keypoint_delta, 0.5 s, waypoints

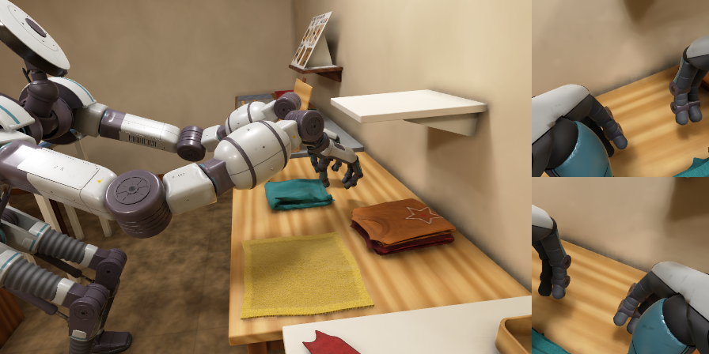R 192 420 895, -3 97 25, 100 1 8, 41, tips 22 27 153, 30 89 154, 6 89 154. L 182 417 1016, 2 96 -27, -100 0 -8, 40, tips 21 -28 153, 30 -88 155, 6 -88 155. Base. Camera 493, -3 40 92, 100 7 0

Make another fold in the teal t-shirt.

R397484495496500500505500501t500500500i500500500m500499500 L396488488505500501496500501t500500500i500500500m500500500
